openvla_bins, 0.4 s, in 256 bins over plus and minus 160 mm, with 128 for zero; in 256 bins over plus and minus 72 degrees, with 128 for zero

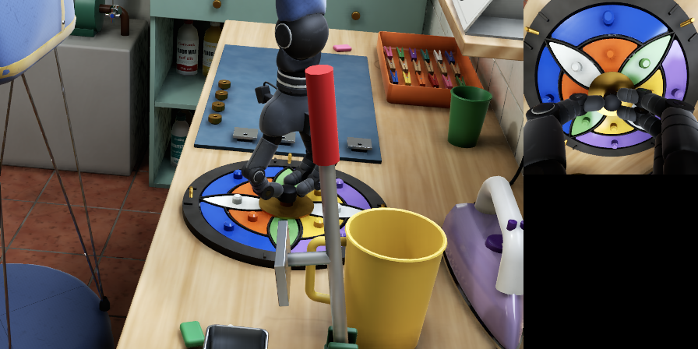R 38 29 1355, -7 88 46, 81 -22 54, 18, tips 0 -21 158, 15 19 159, -15 20 160. Base. Camera 1522, 7 -89 -46

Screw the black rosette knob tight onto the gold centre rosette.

128 127 128 123 179 155 4 128 128 128 128 128 128 128 128 128 128 128 128
